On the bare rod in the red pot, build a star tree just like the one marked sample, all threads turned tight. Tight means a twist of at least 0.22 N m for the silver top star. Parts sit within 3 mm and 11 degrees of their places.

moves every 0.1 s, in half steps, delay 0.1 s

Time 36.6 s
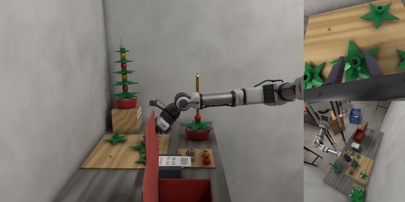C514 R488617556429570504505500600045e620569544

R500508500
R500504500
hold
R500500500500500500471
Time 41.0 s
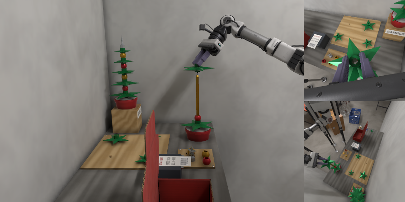C514 R548542588434570473462500592025e646538546

R500510500
R500510500
R500510500
R500510500
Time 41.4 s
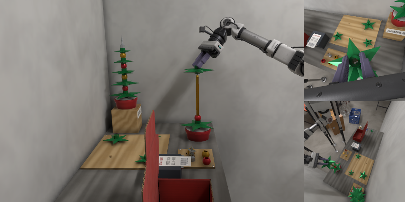C514 R548545588434570473462500592025e646540546

R500510500
R500510500
R500510500
R500510500
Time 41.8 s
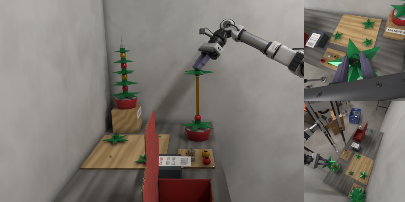C514 R548547588434570473462500592025e647541545

R500510500
R502510501
hold
R500502500
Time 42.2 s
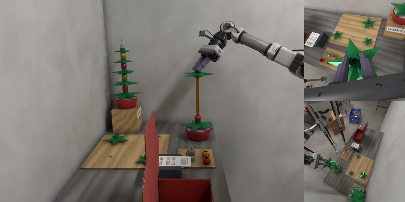C514 R548549588434570473462500592025e647542545

hold
hold
R500522500
R500546500
R499572502
